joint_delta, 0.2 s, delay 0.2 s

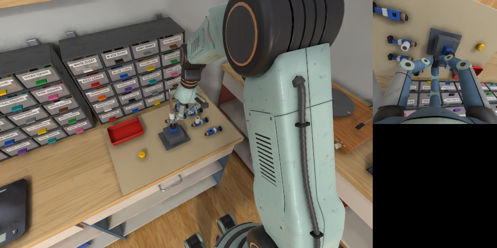R joints 9 22 99 12 50 -91, 476 -44 145, 1 14 -99, 28 95 13, 10, tips 0 -11 146, 13 8 147, -11 7 146. Torso joints 232. Base. Head -28 52. Camera 41 175 693, 55 -29 -78, -47 -88 0

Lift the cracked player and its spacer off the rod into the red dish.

R500492495498514501490t500510495i486491492m511493493 B500500500
